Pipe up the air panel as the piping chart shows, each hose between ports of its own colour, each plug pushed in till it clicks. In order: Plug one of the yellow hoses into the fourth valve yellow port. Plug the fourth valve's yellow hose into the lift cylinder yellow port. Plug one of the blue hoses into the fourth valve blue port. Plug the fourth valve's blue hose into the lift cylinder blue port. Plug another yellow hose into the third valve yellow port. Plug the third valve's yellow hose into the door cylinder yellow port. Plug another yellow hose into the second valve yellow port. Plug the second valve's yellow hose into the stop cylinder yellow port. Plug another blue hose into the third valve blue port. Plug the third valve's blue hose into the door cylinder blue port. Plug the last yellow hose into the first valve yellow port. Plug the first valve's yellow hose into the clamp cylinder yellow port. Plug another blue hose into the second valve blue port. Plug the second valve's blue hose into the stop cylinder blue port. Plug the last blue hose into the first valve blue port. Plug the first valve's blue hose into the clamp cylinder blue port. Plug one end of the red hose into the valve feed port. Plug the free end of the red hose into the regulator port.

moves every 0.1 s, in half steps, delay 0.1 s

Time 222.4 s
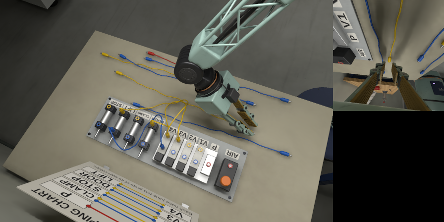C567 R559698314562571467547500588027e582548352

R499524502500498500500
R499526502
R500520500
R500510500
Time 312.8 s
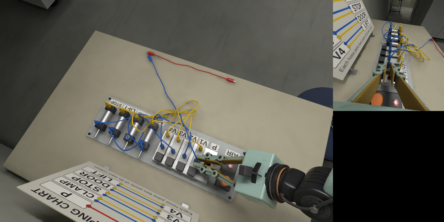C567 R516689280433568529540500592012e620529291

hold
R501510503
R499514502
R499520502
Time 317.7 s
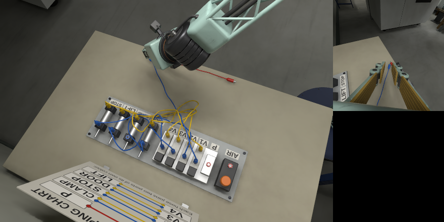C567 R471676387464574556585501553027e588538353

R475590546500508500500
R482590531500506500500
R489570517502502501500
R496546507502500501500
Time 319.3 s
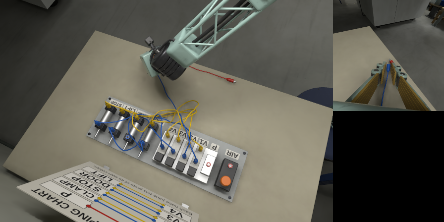C567 R466704397469574559589500546020e577559356

R500500500500500500480
hold
hold
hold
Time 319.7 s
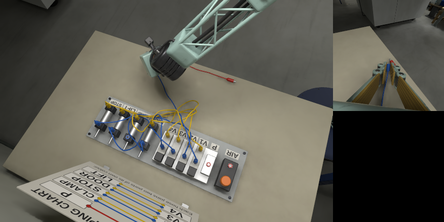C567 R466704397469574559589500546013e577560356

hold
hold
R500478496496500500500
R498452489490502501500
R495424471481506500500
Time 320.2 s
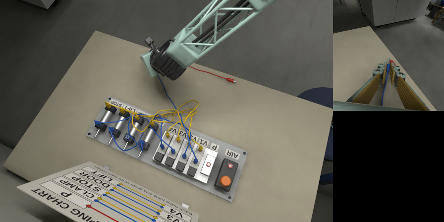C567 R466703397469575559589500546012e577558356

R491416451473510497500
R488416433467512495500
R485424419464514496500
R482436410463514498500
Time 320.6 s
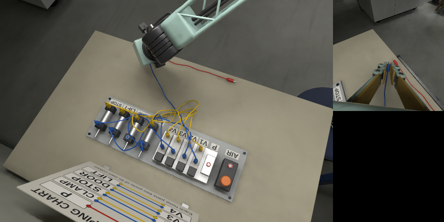C567 R464686387472583548591507540012e583546357

R481442404463512498500
R482450403464508496500
R480456399463508495500
R479460396463508495500
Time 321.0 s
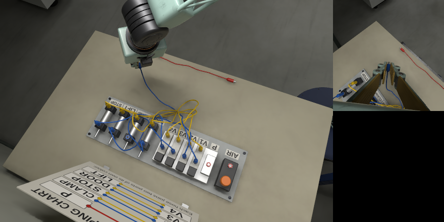C567 R460672365478594526595515528012e585543355

R480464394463506495500
R480470392460506496500
R480474392460506496500
R480482394458506495500
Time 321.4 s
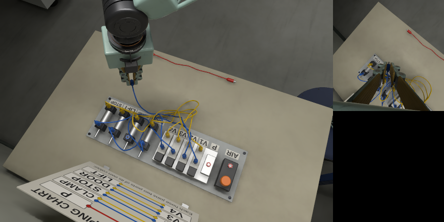C567 R457665345482598507597517519012e584546353

R482490398456506495500
R482498410456508495500
R485504424454508497500
R488516437456508495500
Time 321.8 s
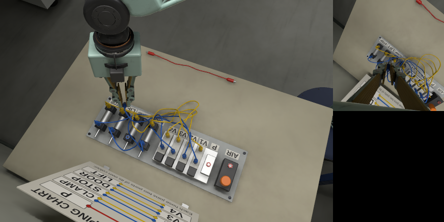C567 R453662324485597482598516509012e580554353

R489522450456510495500
R491530463457510493500
R493538474457508493500
R495544485455508492500
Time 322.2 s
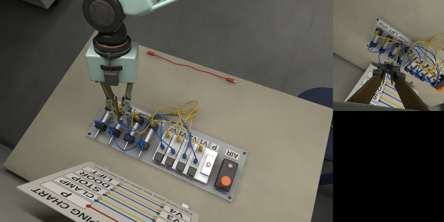C567 R451667312488588455599512496012e574564361

R497554491455510492500
R496566495459510493500
R497574498464508493500
R499566502474506495500
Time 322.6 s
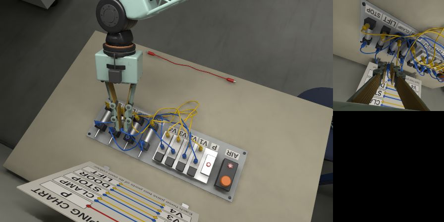C567 R450677310489575435599505488012e571573368

R501546503485504497500
R502522501494502498500
hold
hold
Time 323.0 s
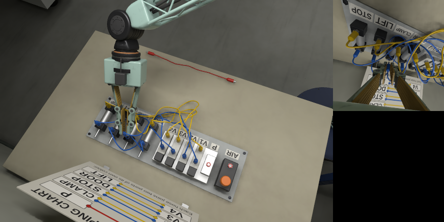C567 R450687310489567426599500485012e568584372

hold
hold
R500506500
R500510500
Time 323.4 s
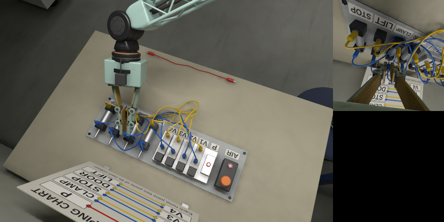C567 R450687310489567427599500485012e568584372

R498512499
R500512500
R500514500
R500518500
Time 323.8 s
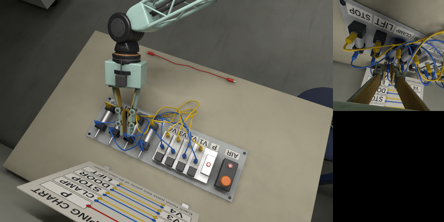C567 R450689310489567427599500485012e567586372

R500522500
R500526500
R500528500
R500530500
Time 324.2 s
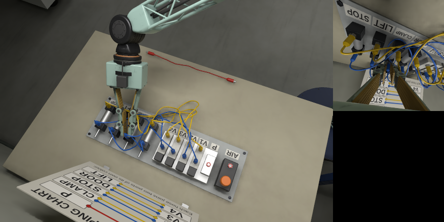C567 R450691310489566426599501485012e567587373

R498526499
hold
hold
R499510497
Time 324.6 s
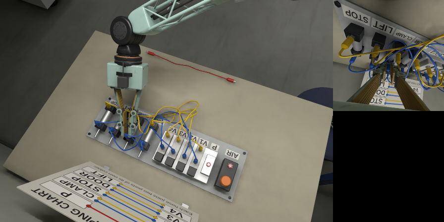C567 R450692310489565425599500486012e567589373

R499502497504500500510
R499500497504500500508
hold
hold
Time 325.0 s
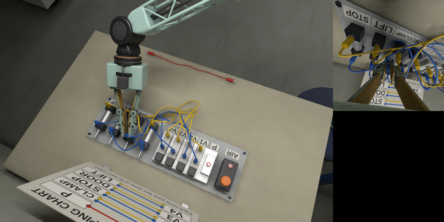C567 R450692310489567426599501486021e567587372

hold
hold
hold
hold
R502482516500496500500
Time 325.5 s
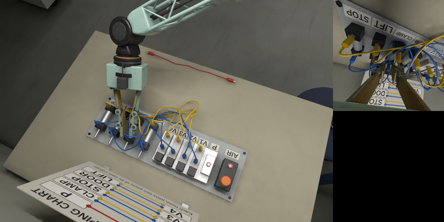C567 R450692310489567427599501486021e567587372

R507462530499492502500
R512438541500482507500
R519430541504470512500
R530428538507464514500
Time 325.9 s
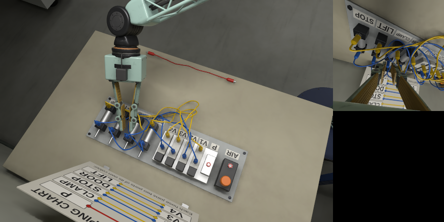C567 R452683316493567426600505495021e568583376

R542426539509462513500
R558428542507464507500
R571436548506464502500
R586446551506466499500
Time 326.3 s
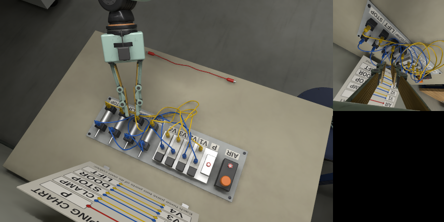C567 R460670324502571429598514517021e570575379

R591456551505468496500
R598468551504470493500
R600480552505472492500
R602490552507472490500
